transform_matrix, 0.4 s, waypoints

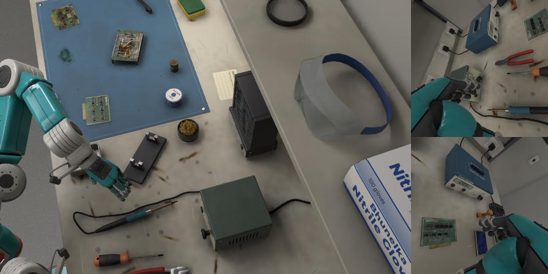R 348 27 173, 0 0 -100, 100 0 0, 63, tips 10 -8 81, 14 69 82, 3 70 83, -8 70 80, -19 69 68. L 243 255 175, 0 0 -100, -100 0 0, 63, tips 10 8 81, 14 -69 82, 3 -70 83, -8 -70 80, -19 -69 68. Camera 618 11 1062, -24 45 -86, 88 48 0
right matrix: -0.002 1.000 -0.004 0.348 1.000 0.002 -0.002 0.027 -0.002 -0.004 -1.000 0.173; gripper: 0.063; thumb: 0.010 -0.008 0.081; index: 0.014 0.069 0.082; middle: 0.003 0.070 0.083; ring: -0.008 0.070 0.080; little: -0.019 0.069 0.068
left matrix: 0.001 -1.000 -0.003 0.243 -1.000 -0.001 -0.002 0.255 0.002 0.003 -1.000 0.175; gripper: 0.063; thumb: 0.010 0.008 0.081; index: 0.014 -0.069 0.082; middle: 0.003 -0.070 0.083; ring: -0.008 -0.070 0.080; little: -0.019 -0.069 0.068

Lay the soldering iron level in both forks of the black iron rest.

right matrix: -0.002 1.000 -0.002 0.348 1.000 0.002 -0.001 0.028 -0.001 -0.002 -1.000 0.136
left matrix: 0.001 -1.000 -0.001 0.243 -1.000 -0.001 -0.001 0.256 0.001 0.001 -1.000 0.138
